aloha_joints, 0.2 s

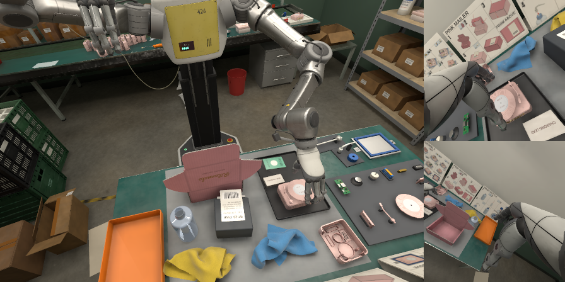R joints 95 80 -47 110 -90 97 -127, 511 -236 560, 0 0 -100, 100 0 0, 104, tips 9 -10 133, 25 112 135, 7 113 135, -11 113 131. L joints 54 44 -66 83 37 -57 61, 780 234 92, -1 0 -100, -100 -2 1, 104, tips 9 10 133, 25 -112 135, 6 -113 135, -11 -113 131. Torso joints 788. Base. Camera 1095 -90 733, -69 7 -72, 20 98 -9
[0.949, 0.765, -1.146, 1.441, 0.647, -0.996, 1.073, 1.00, 0.009, 0.010, 0.133, 0.025, -0.112, 0.135, 0.006, -0.113, 0.135, -0.011, -0.113, 0.131, 1.650, 1.390, -0.821, 1.926, -1.568, 1.697, -2.210, 1.00, 0.009, -0.010, 0.133, 0.025, 0.112, 0.135, 0.007, 0.113, 0.135, -0.011, 0.113, 0.131, 0.788, 0.000, 0.000, 0.000]

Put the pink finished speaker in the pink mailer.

[0.933, 0.750, -1.147, 1.418, 0.619, -0.975, 1.081, 1.00, 0.009, 0.010, 0.133, 0.025, -0.112, 0.135, 0.006, -0.113, 0.135, -0.011, -0.113, 0.131, 1.650, 1.390, -0.821, 1.927, -1.568, 1.697, -2.209, 1.00, 0.009, -0.010, 0.133, 0.025, 0.112, 0.135, 0.007, 0.113, 0.135, -0.011, 0.113, 0.131, 0.788, 0.000, 0.000, 0.000]
